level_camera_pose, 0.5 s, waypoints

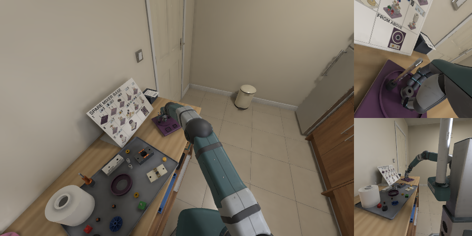R -95 738 722, -3 100 5, -34 -6 94, 28, tips 15 25 124, 23 68 125, 6 68 125. Base. Camera 780, 0 71 70, 100 0 0
R476684431497600505466494594028t500500500i500500500m500500500 B500500500

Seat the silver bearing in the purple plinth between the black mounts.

R476680431497600505466494594028i500501500 B500500501
